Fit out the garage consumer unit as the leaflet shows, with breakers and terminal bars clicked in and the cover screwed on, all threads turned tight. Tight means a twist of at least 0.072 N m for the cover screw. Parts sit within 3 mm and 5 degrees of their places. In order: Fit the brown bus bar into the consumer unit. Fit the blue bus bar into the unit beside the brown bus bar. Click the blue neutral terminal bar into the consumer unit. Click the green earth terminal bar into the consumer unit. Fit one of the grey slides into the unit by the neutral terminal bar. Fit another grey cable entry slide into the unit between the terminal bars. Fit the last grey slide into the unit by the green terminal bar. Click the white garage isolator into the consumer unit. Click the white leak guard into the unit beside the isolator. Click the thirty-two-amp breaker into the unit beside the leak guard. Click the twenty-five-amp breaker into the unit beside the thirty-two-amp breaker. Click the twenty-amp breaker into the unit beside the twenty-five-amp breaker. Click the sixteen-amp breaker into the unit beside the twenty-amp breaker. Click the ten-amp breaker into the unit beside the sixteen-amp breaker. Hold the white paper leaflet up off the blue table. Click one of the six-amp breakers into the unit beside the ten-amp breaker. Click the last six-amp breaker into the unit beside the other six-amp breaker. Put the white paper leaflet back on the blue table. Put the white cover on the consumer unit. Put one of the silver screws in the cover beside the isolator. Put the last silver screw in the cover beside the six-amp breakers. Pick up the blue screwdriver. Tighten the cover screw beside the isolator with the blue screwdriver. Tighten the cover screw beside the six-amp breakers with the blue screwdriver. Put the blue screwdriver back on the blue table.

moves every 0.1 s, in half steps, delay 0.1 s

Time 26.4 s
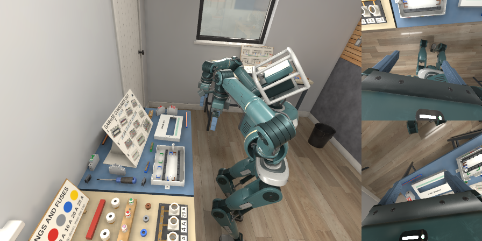C535 R543649507500600499468500405110e594605562 L546628426500600501531499595110e573584356

hold
R500496500 L500496500
R500484500e500484500 L500484500e500484500
R500466500e500466500 L500466500e500466500
R500454500e500456500 L500454500e500456500
R500450500e500454498 L500450500e502456502
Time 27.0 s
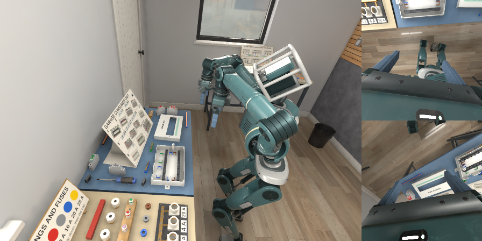C535 R543642507500600500468500405110e594599561 L546621426500600501531499595110e573578356

R500452500e500458498 L500454500e502458502
R500460500e500460500 L500460500e500460500
R500464500e500460500 L500462500e498460498
R500458500e500458500 L500460500e500460500
R500460500e500462500 L500460500e500460500
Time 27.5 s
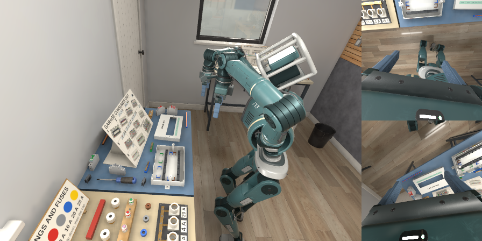C535 R543630507500600500468500405110e595587561 L546609426500600501532499595110e574567356

R500466500e500462502 L500466500e500460498
R500480500e498470502 L500480500e497468496
hold
hold
hold
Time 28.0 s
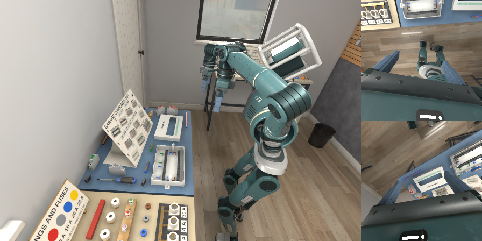C535 R543626507500600500468500405110e594581562 L546605426500600501531499595110e573561356

hold
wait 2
L497498496500498500500
L493498491500496502500
L487498484503492504500
L484498476503490504500e516506483
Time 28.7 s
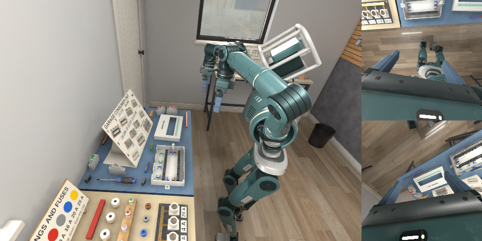C535 R543625507500600500468500405110e594581562 L545604424499600501529499596110e574562354

L479498469503486504500e521506481
L476498463505482505500e521512477
L473500456505480505500e522516472
L470502448505478505500e525520468
L469504444507478505500e525524466
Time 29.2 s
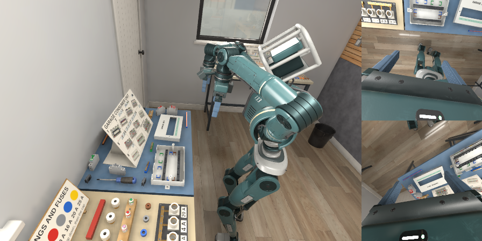C535 R543625507500600499468500405110e594581562 L538604412493600505511496599110e580566347

L471506440507476505500e527530464
L472512434507474505500e526534462
L473518431509474503500e524540462
L473524431510476500500e523546462
L473532431510476500500e519550465
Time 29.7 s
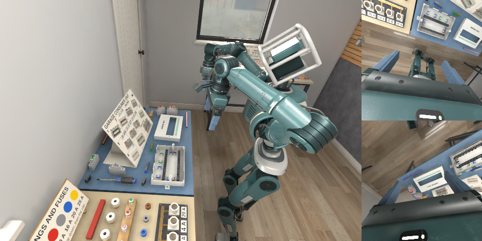C535 R543626507500600499468500405110e594581562 L530608394489599512488487598110e587576336

L476540435508476499500e515552465
L479548443508478497500e509556468
L480554450510482497500e504558473
L481560458509484495500e500560476
L481564467507488493500e493562479
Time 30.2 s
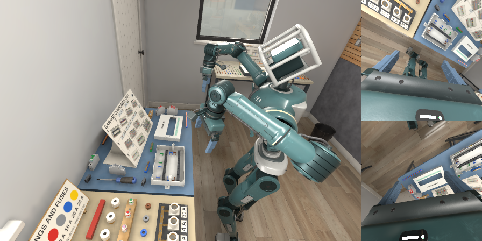C535 R543625507500600499468500405110e594581562 L525620379488598519470478593110e589593328

L481568479505490493500e485560484
L482570489505492491500e478560489
L484568498503496491500e475556494
L481566509501500492500e467552499
L482564517499502494500e462546504
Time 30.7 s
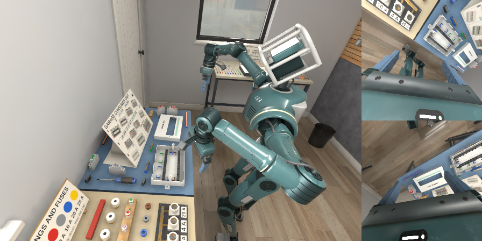C535 R543625507500600500468500405110e594581562 L519639375494597523462476589110e583608325

L483560521497504494500e462540506
L484552525495506495500e457530511
L484548527491508495500e457528513
L484544527491508497500e460522514
L486540526490508500500e464518516
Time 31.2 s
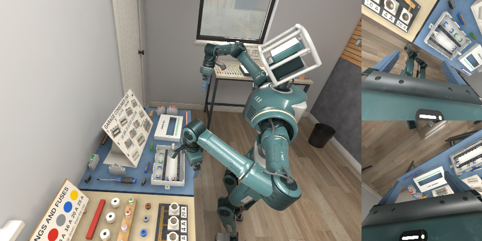C535 R543625507500600500468500405110e594581562 L514656383501598518466483593110e572617328

Re502498502 L488532524490508500500e466510515
L487528522490508500500e468506513
Re502498500 L485522521488508502500e468500517
L489520518488508502500e472498512
L490514514490508503500e476498512
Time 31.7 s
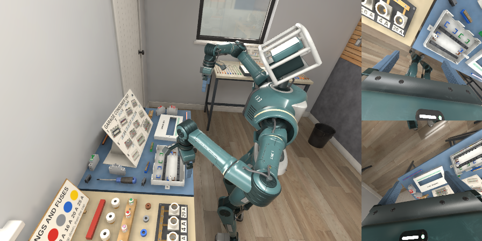C535 R543625507500600500468500405110e595581562 L510663389502600508473493596110e562619332

Re502500500 L494512511490506502500e479496511
L493510509492504501500e483496511
L493506507494504503500e487498508
L496504503e493496505
Re498508500 L498504502498502500500e494496503
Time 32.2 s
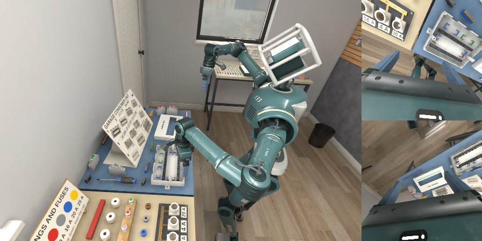C535 R543625507500600500468500405110e595580562 L509665391500600501477499597110e558618335

hold
hold
hold
hold
R503500504500500500460
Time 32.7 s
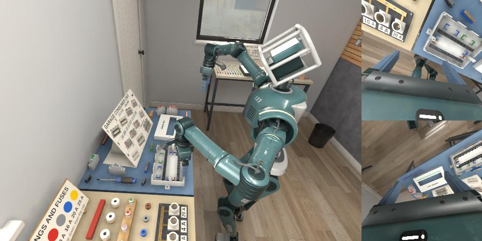C535 R543625507500600500468500405110e594581562 L508666391500600500478500598110e558617335

R509500519500500500460
R518500538500500500460
R529500558
R538500573
R540500575500500500460e561518543
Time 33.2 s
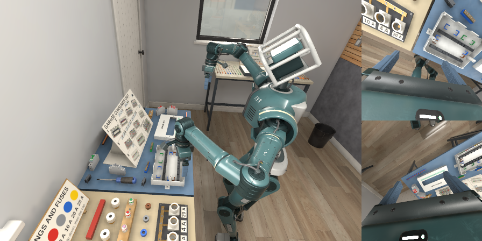C535 R549625520500600499468499405098e604585570 L508666391500600501478500598110e558617335

R534500566500500500460e556514534
R526500549502500500460
R517502532502500498460
R507500517500500498460
R501500506500500500466
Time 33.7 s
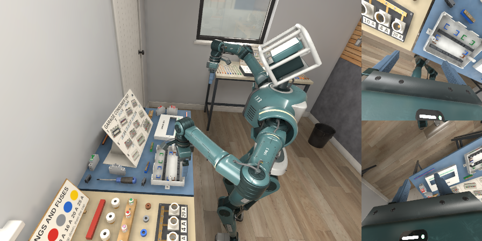C535 R555625531500600499468499405053e613588576 L508666391500600500478500598110e558617335

hold
hold
hold
hold
B500498503
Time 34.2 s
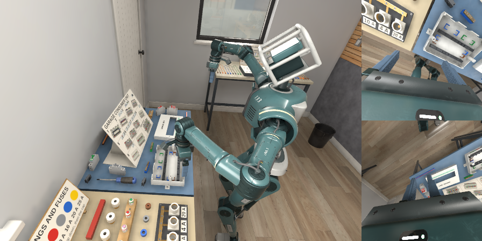C535 R555625532500600499468500405028e613588576 L508666391500600500478500598110e558617335

B501495507
B502491513
B503487518
B503483523
B504479527
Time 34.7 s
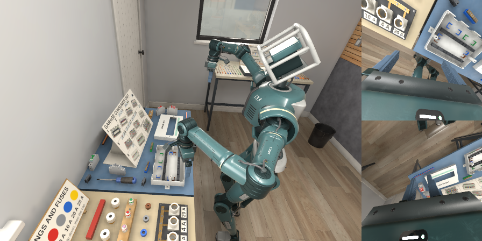C535 R551625533500600500473500404028e607588581 L512666390500600501473500596110e565617337

B505476532
B506474536
B506472539
B506469542
B507467545
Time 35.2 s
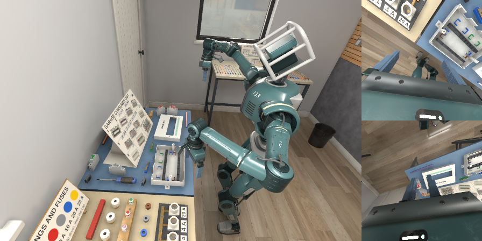C535 R542625536500600500487500401028e590588591 L524666389500600501459499591110e583617344

B508465548
B508464549
B508464550
B509463551
B509463551
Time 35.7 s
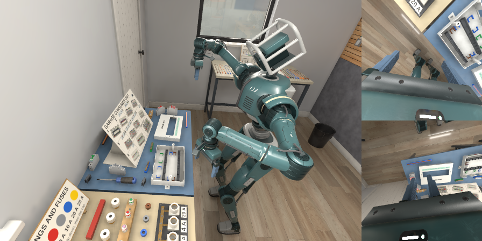C535 R527625538500600500508500400028e565588601 L540666391500600501441499581110e605617357

B508462551
B508463551
B508465549
B508466547
B507468544
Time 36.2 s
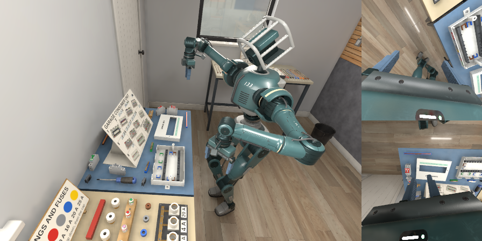C535 R514625537500600500525500403028e538588606 L552666394500600501428499569110e625617375

B506470541
B506473537
B505476533
B504478530
B504481526
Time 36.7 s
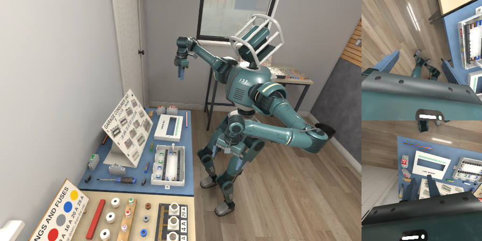C535 R504625535500600500539500408028e519588607 L563666399500600500418500558110e636617390

B503485521
B502489515
B501493510
B501496505
B500498502
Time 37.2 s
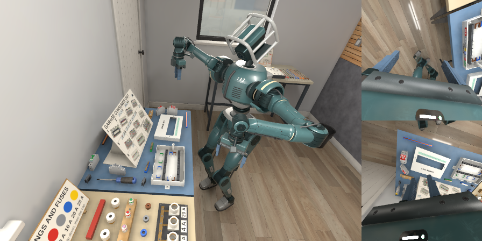C535 R501625534500600500543500410028e511588606 L566666401500600500416500554110e640617396

B498498503
B497496506
B495494510
B493491514
B492489517
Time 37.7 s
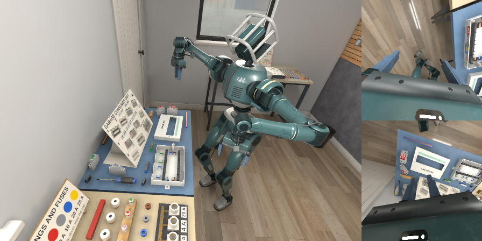C535 R501625534500600500546500411028e510588607 L571666403500600501414500551110e645617400

B491487519
B489485522
B488483525
B486482528
B485480531
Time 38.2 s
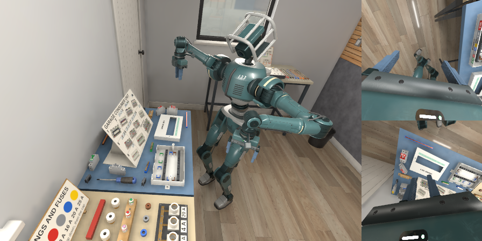C535 R503625534500600500554500416028e505588608 L583666410500600500410500544110e658617414

B484477534
B483475537
B481474539
B480473542
B479471544
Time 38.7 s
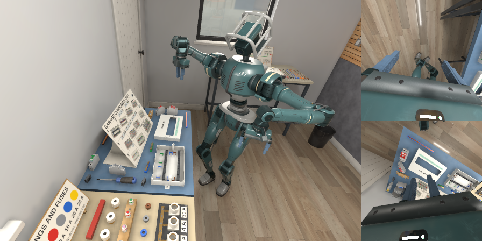C535 R506625535500600500567500426028e496588608 L606666426500600500404499528110e677617439

B479469546
B478468548
B476466551
B475465552
B475464554
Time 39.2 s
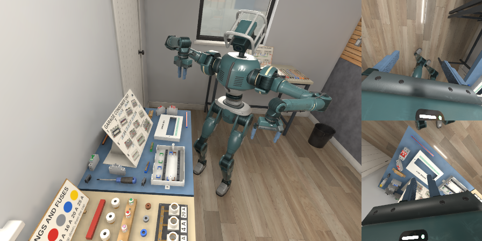C535 R509625537500600500579500438028e486588607 L626666447499600500401499512110e695617475

B475463555
B474462557
B473461558
B473461558
B473460559
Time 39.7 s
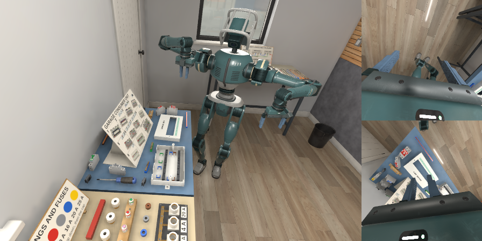C535 R512625540500600500590500457028e474588603 L646666478499600500401499489110e707617520

L500500500500500498500 B472460560
B472459562
B471458562
B471458561
L498500498 B472459561
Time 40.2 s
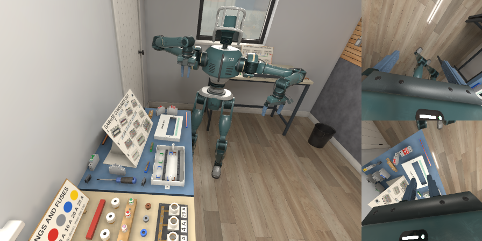C535 R514625544500600500598500479028e463588596 L659666515500600500406500466110e709617571

R500500500 B472459562
B472459562
B472459561
B473460559
B473460559
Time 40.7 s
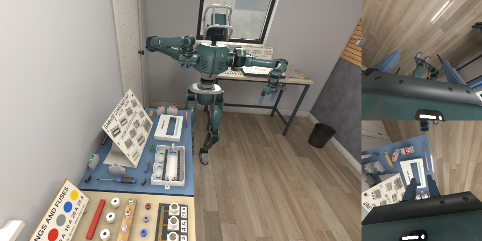C535 R516625549500600500600500505028e454588587 L664666557500600500418500443110e699617619

B473461558
B473462557
B474463555
B475464554
B476465553
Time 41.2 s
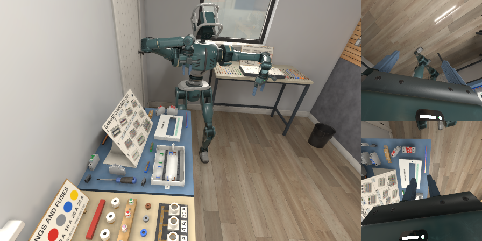C535 R516625552500600500597500525028e447588577 L660666590500600500430500428110e679617661

B476466551
L500500500 B477467549
B478469546
B479470545
B480472542
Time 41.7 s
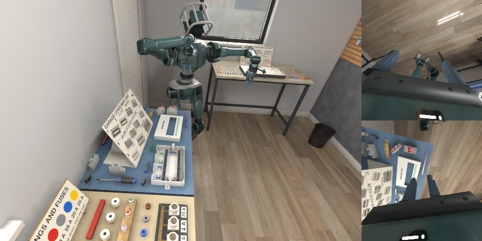C535 R516625556500600500591500542028e443588567 L650666619500600500445500417110e656617693

B482474539
B483476537
B483477535
B484479532
B486481529
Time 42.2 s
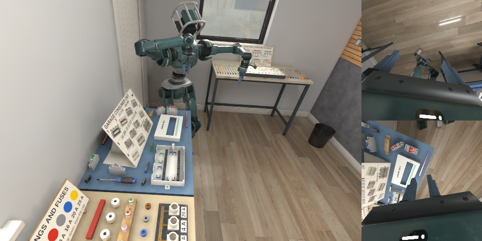C535 R515625559500600500583500555028e442588559 L638666641500600500458500409110e634617714

B488483526
B489485523
B490487520
B492489517
B493491514
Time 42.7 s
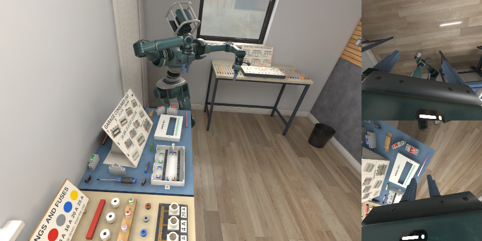C535 R515625560500600500579500561028e442588554 L631666652500600500465500406110e620617725

B495494510
B497496507
B498497503
hold
hold
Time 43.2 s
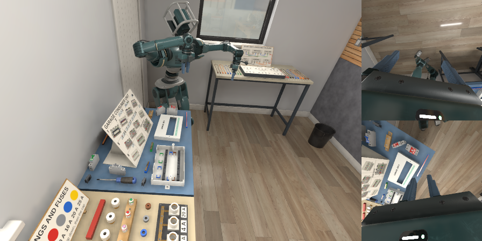C535 R514625560500600500578500563028e441588553 L628666654500600500467500406110e616617728

hold
hold
hold
hold
R488500486502514500500
R475500471502528500500
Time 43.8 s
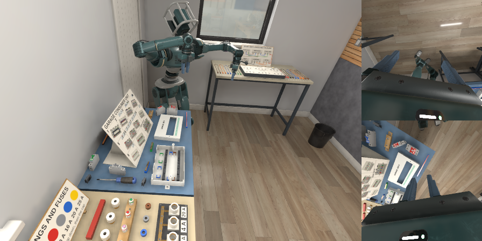C535 R514625560500600501578499562028e440589553 L629666654500600500467500406110e616617728

R461500457502542498500
R451500447504554497500
R444500438504564497500
R439500434504568497500
R435500435503568495500e450520516
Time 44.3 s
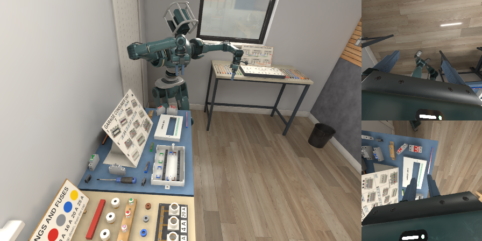C535 R500625544504600503599496511028e428595555 L629666654500600500467500406110e616617728

R434500437503570495500e450520518
R434500439501570496500e456520517
R432500440501570496500
R432500442501570496500
R430500442501570496500
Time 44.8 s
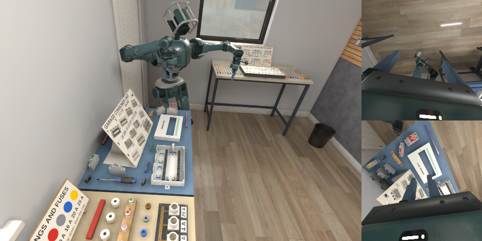C535 R483625528509600502587493452028e415601560 L629666654500600500467500406110e616617728

R429500444499570496500
R427500446497570496500
R425500449497568496500
R423498447497570494500
R421498449495570495500
